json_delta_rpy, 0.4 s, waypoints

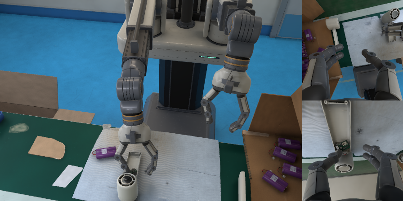R 718 -64 803, 44 15 -88, -17 98 9, 49, tips 0 -34 145, 12 33 147, -12 33 146. L 637 152 964, 40 -6 -91, -25 -97 -4, 45, tips 0 31 145, 12 -30 146, -12 -30 146. Camera 1151 61 1503, -72 -14 -68, -18 98 -1

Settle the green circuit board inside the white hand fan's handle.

{"right": {"position": {"x": 1.9, "y": 0.1, "z": -6.1}, "rotation": {"roll": 0.3, "pitch": 0.1, "yaw": -10.1}, "grip": 0.40, "thumb": {"thumb_x": 0.0, "thumb_y": -0.4, "thumb_z": 0.4}, "index": {"index_x": 0.0, "index_y": -0.1, "index_z": 0.4}, "middle": {"middle_x": 0.0, "middle_y": -0.3, "middle_z": -0.1}}, "left": {"position": {"x": 0.2, "y": 0.2, "z": 0.0}, "thumb": {"thumb_x": 0.0, "thumb_y": 0.3, "thumb_z": 0.1}, "index": {"index_x": 0.0, "index_y": -1.0, "index_z": -0.1}, "middle": {"middle_x": 0.0, "middle_y": -1.0, "middle_z": -0.1}}}
